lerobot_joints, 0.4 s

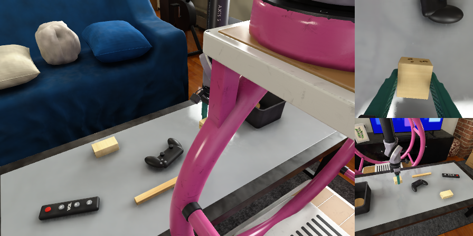R joints 114 89 2 100 13 -10 -126, 59 -482 99, 0 0 -100, 8 -100 0, 50. Camera 495 37 662, -39 -68 -62, -86 51 -1
{"j1.pos": 114.4, "j2.pos": 88.6, "j3.pos": 1.7, "j4.pos": 100.1, "j5.pos": 12.9, "j6.pos": -10.4, "j7.pos": -126.4, "grip.pos": 62}

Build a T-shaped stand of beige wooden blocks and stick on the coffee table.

{"j1.pos": 101.3, "j2.pos": 88.5, "j3.pos": 1.8, "j4.pos": 97.5, "j5.pos": 18.3, "j6.pos": -7.4, "j7.pos": -119.3, "grip.pos": 50}
